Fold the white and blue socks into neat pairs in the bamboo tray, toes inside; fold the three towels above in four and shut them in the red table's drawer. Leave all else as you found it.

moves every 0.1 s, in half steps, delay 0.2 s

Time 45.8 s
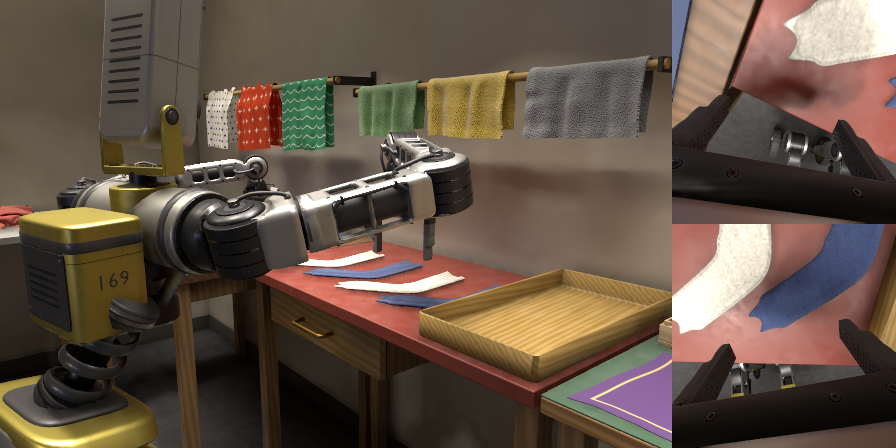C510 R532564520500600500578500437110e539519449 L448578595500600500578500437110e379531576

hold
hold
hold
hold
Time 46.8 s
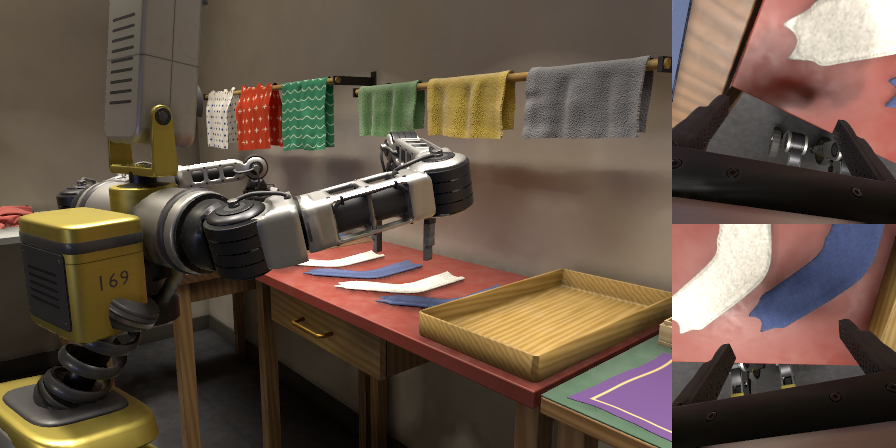C510 R532564520500600500578500437110e539519449 L448578595500600500578500437110e379531576

E378594
E399578
E434551
hold
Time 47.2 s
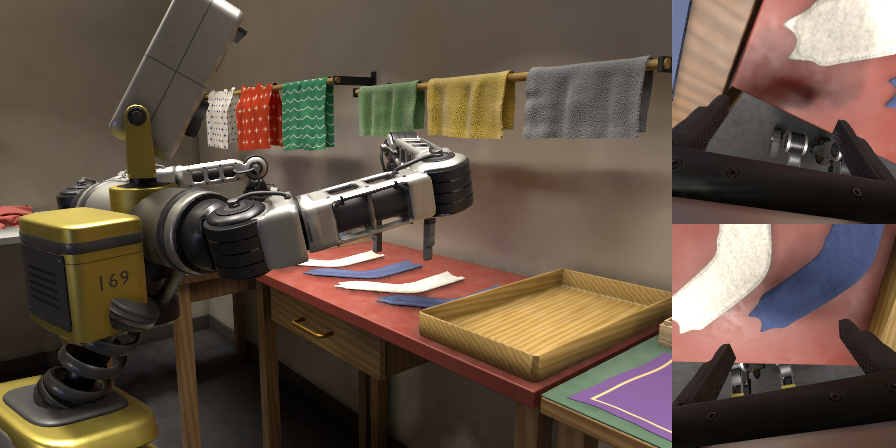C510 R532564520500600500578500437110e539519449 L448578595500600500578500437110e379531576

hold
hold
hold
hold
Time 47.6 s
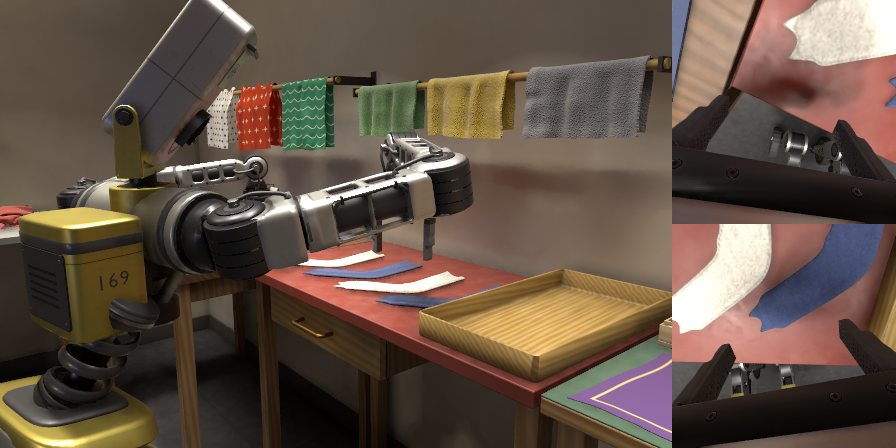C510 R532564520500600500578500437110e539519449 L448578595500600500578500437110e379531576

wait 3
R500502500e502496500 L500502500e500496500
Re502490498 Le498490500
Re502486498 Le498486500
Re502484498 Le498484500
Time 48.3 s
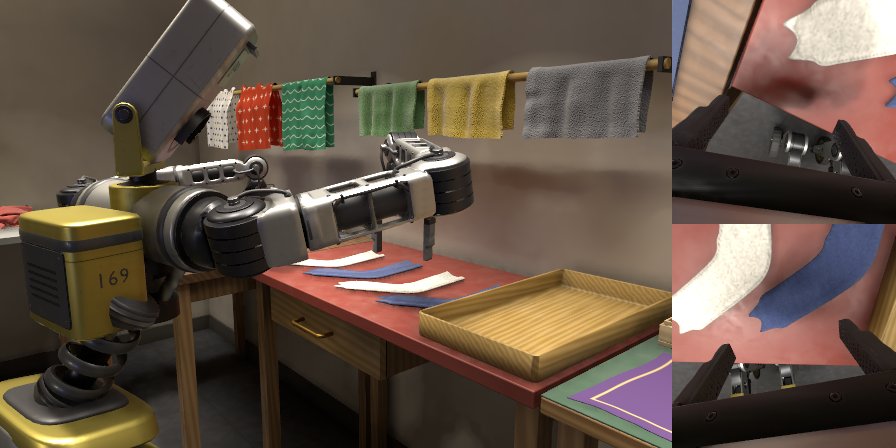C510 R532564521500600500578500437110e539518449 L448578595500600500578500437110e379530576

Re504482498 Le498480500
Re504478498 Le498478500
Re504476498 Le498476500
Re502476498 Le498476500
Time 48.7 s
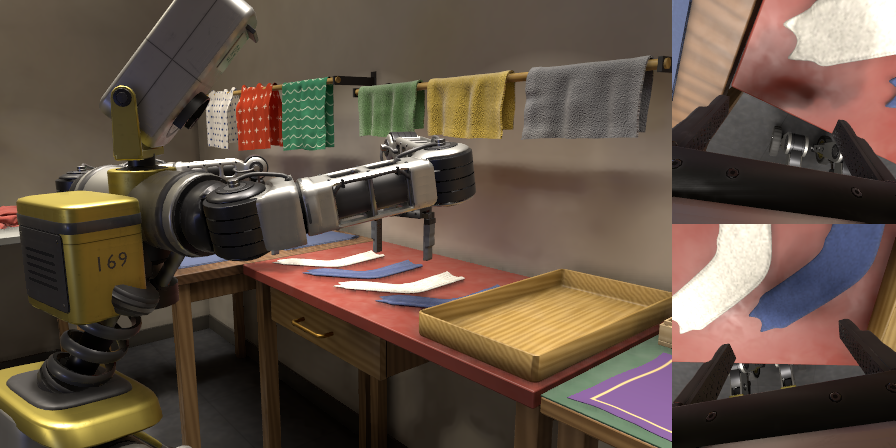C510 R532564521500600500578500437110e540514449 L448578595500600500578500437110e379526576

Re502478498 Le500476500
Re502478498 Le500476500
Re502478500 Le500476500
Re502480500 Le500480500
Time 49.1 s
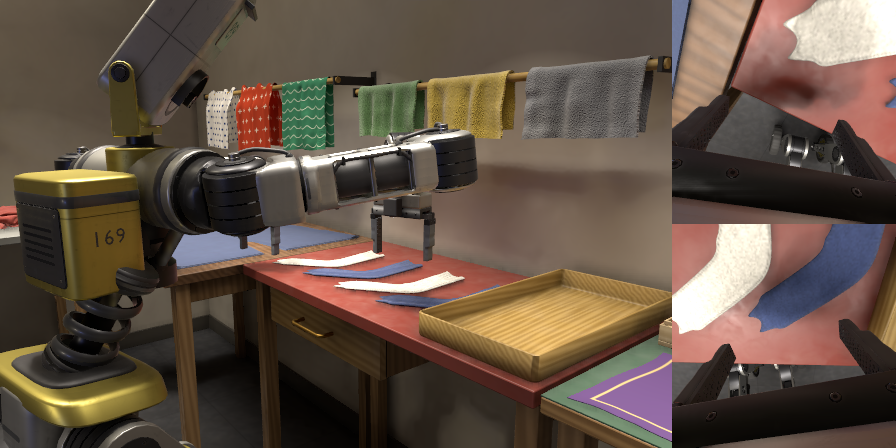C510 R532564521500600500578500437110e540509449 L448578595500600500578500437110e378521576

Re502482500 Le502482498
R500498500 L500498500
Re500490500 Le500490500
hold
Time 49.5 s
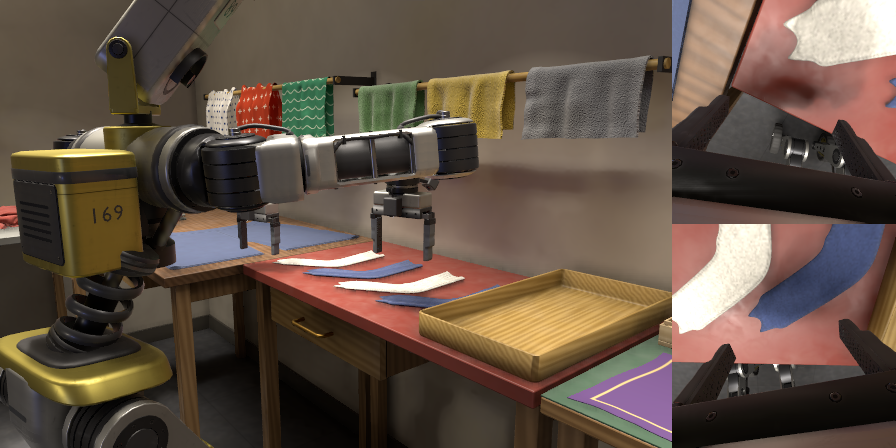C510 R532564520500600500578500437110e540506449 L448578595500600500578500437110e379518576

hold
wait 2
R500498498 L502498500
R500498496 L502498498 B501500502
R499500492 L503500494 B502500504
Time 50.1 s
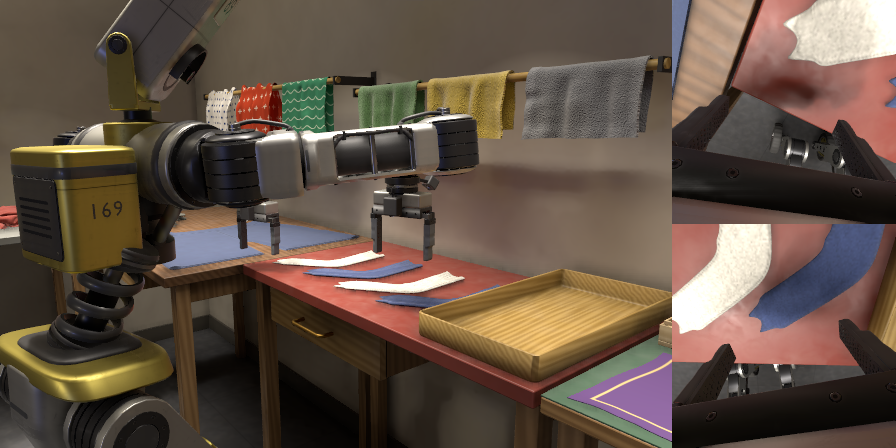C510 R532564520500600500578500437110e540505449 L448578595500600500578500437110e379517576

R497500490500502500500 L501500492500502500500 B504500507
R498500486 L501500490 B505500509
R498500482500502500500 L503500488500502500500 B506500511
R499500476500504500500 L508500485500504500500 B507500513
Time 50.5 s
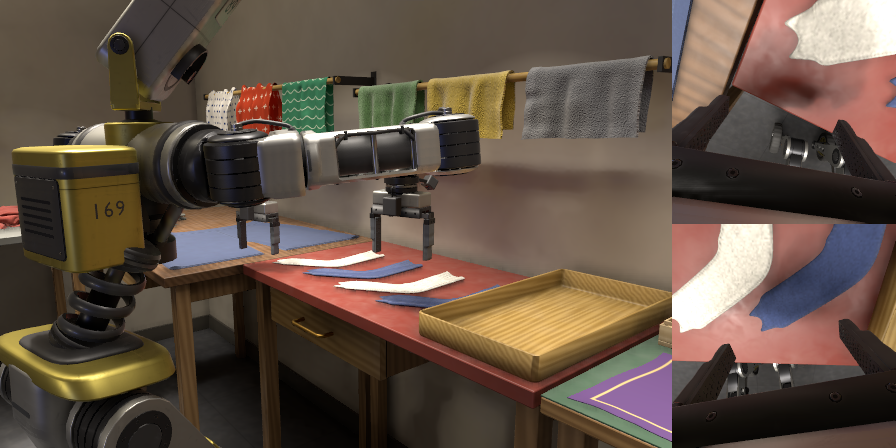C510 R532564521500600500578500437110e541505449 L447578595500600500578500438110e378517576

R500500470500504500500 L510500483500506500500 B508500515
R501500466500506500500 L513500482500506500500 B509500516
R502500462500506500500 L515500478500506500500 B510500518
R501500458500506500500 L518500477500506500500 B511500519
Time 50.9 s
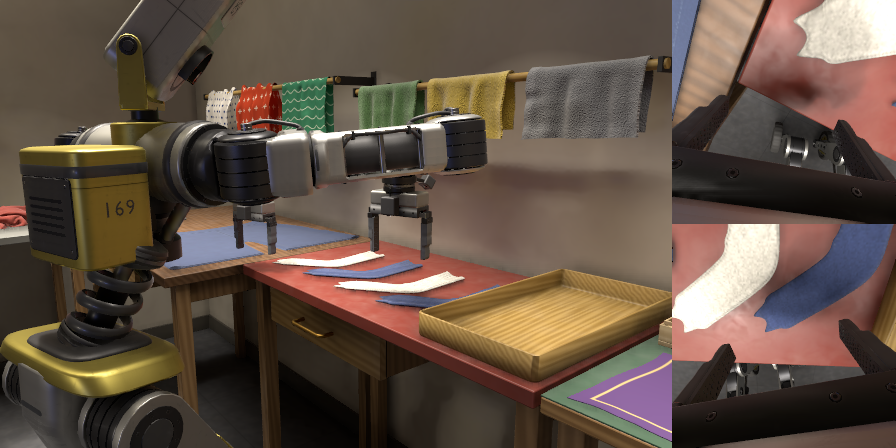C510 R531564523500600500579500439110e546505452 L445578596500600500579500438110e375517577

R502500456498506500500 L519500475500506500500 B511500521
R501500451498508502500 L521500474500506500500 B512501522
R502500449500508502500 L522500472500508500500 B513501523
R504500448500508500500 L525500471500508500500 B513500523
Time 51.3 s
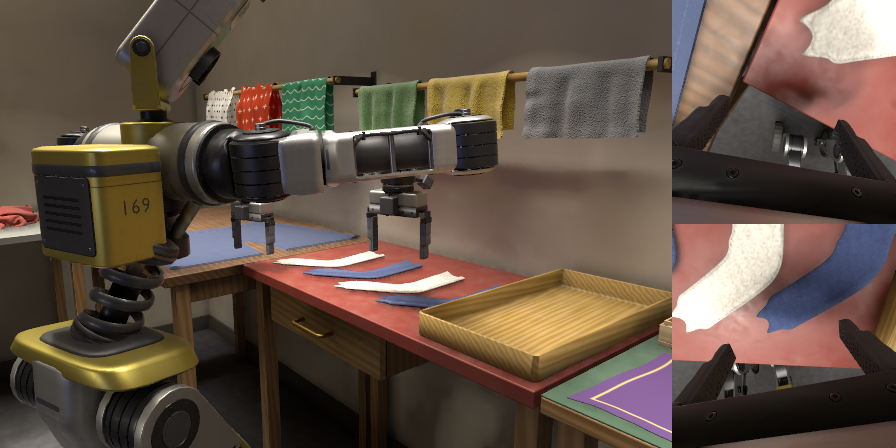C510 R531564524500600500580500439110e550506455 L444578596500600500580500439110e374517578

R506500444500508500500 L528500470498510500500 B513500524
R505500441500510500500 L529500468498510499500 B513500524
R506500443500510500500 L529500471500508500500 B513500524
R505500443498510499500 L530500471500508500500 B513500524
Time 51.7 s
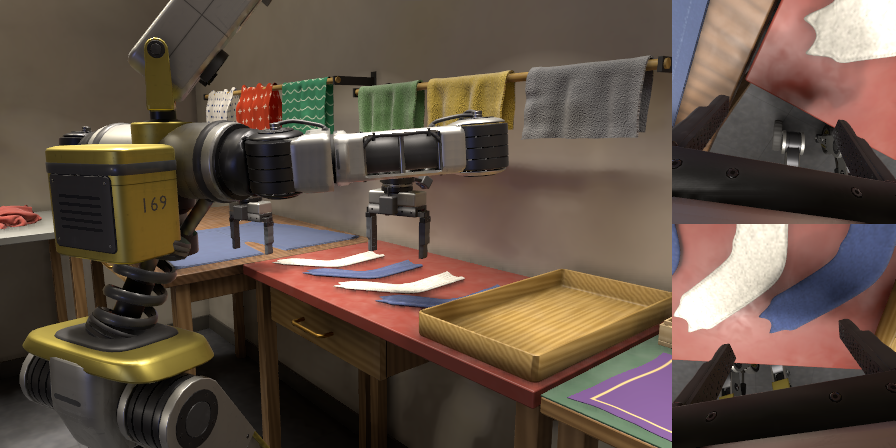C510 R531564524500600501580500440110e555507456 L443578596500600500580500440110e373517580

R506500441498508499500 L529500469500510500500 B513501524
R505500442500508500500 L529500472500510500500 B513501523
R505500444499510502500 L529500472500510500500 B512500522
R508500445499510502500 L532500474500510500500 B511500521
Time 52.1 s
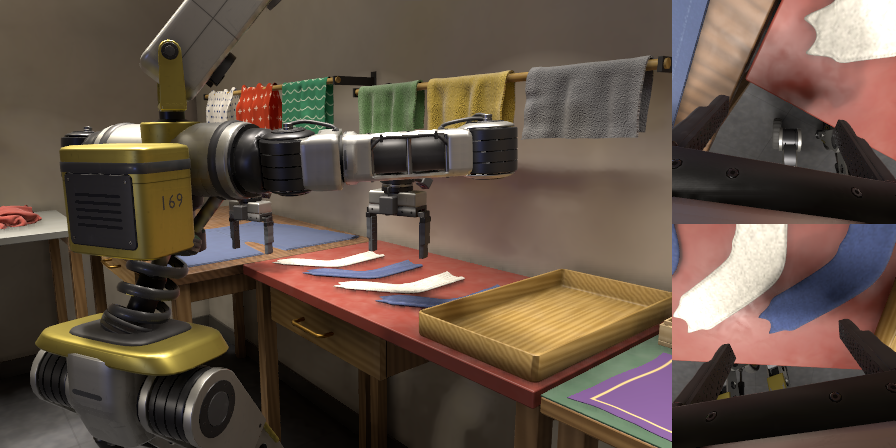C510 R531564525501600500580500440110e558508458 L443578596500600500580500440110e372518582

R508500449500508500500 L530500473500508500500 B511500520
R505500452500508500500 L525500476500508500500 B510500519
R505500454498508499500 L525500478500508500500 B510500517
R506500457498508499500 L524500480500508500500 B509500515
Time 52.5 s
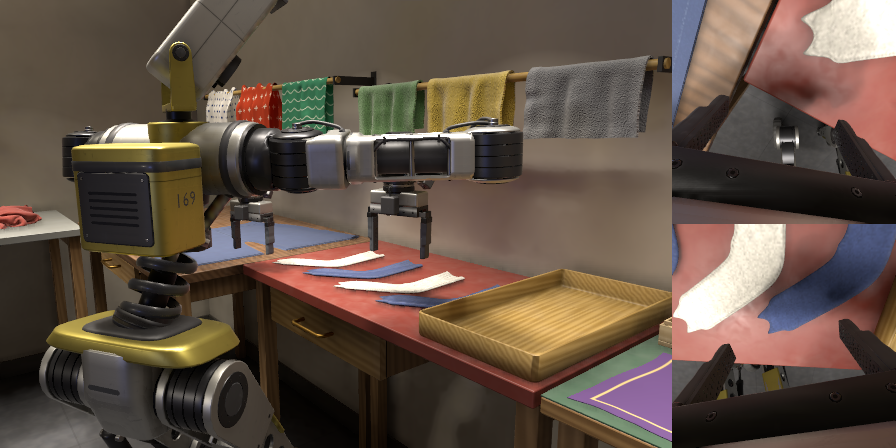C510 R531564524500600501580500440110e560510457 L444578596500600500580500440110e373518583

R504500462500508500500 L524500482500506500500 B507500513
R505500467500506500500 L520500485500506500500 B506500512
R503500470500504500500 L517498488500506500500 B505500510
R505500478500504500500 L515500492500504500500 B504500507
